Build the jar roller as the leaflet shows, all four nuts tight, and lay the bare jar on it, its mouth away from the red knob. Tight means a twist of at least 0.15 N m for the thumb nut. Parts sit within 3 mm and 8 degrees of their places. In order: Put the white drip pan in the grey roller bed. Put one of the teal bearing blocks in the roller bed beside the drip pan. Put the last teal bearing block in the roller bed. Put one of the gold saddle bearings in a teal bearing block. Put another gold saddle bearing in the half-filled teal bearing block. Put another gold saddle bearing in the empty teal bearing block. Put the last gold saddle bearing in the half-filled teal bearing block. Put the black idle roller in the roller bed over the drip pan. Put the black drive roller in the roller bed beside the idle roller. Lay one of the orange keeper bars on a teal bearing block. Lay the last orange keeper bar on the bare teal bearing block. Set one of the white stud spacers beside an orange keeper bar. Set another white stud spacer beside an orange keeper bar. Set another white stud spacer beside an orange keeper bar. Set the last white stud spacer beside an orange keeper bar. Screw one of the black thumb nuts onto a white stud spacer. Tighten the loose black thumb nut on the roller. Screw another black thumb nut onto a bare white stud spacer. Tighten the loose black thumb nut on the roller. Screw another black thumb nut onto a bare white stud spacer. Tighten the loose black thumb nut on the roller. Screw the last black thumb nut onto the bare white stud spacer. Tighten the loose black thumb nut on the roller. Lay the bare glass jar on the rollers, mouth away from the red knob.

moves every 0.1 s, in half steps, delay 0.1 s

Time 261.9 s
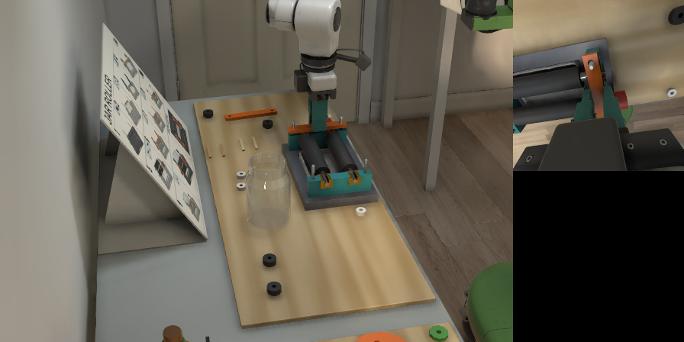C532 R529682575500600500483500599017e554611653

hold
hold
hold
R500500500500500500500
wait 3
R500500500500500500510
R500500500500500500505
hold
hold
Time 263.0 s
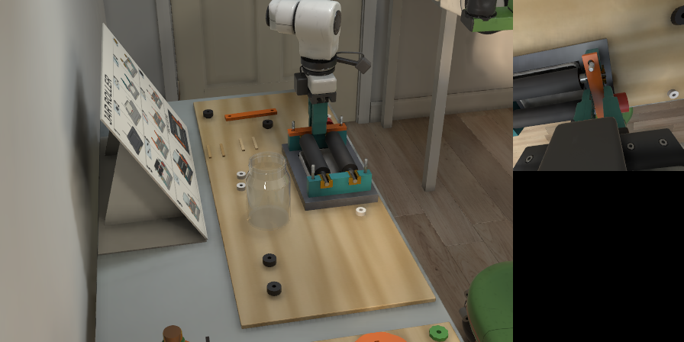C532 R529683575500600500483500599017e554613653

hold
hold
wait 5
R502498500
hold
hold
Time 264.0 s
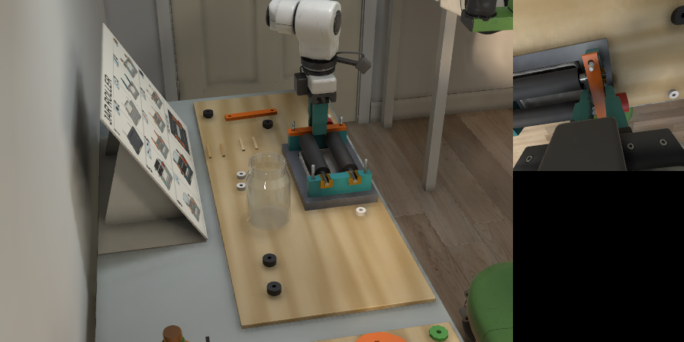C532 R529683575500600500483500599022e554613653

hold
R500486500500508502500
R498474502500520502500
R497468504500540500500
R495470507500556500500
R487480516500564500500
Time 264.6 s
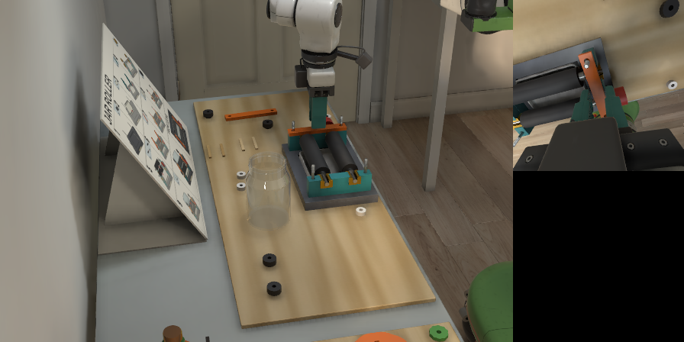C532 R529679576499600500498500600022e555611653

R478496527498566500500
R473508532498568500500
R472512534500568500500
R472512536500568500500
R470512538500568500503
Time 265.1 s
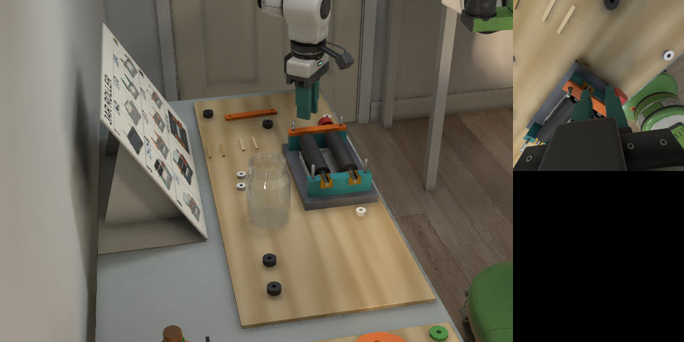C532 R523678582500600500555500584022e559609656

R470512536500566500500
R472512536502566500500
R472512536502568500500
R470512536500568500500
R470512536500566502500
